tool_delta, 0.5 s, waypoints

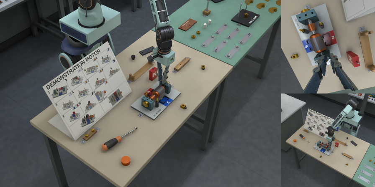R 113 1212 1327, 0 100 0, -75 0 66, 16. Base. Camera 1301, 0 71 71, 100 0 0

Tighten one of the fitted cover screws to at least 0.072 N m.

R500500500500499367500 B500500500
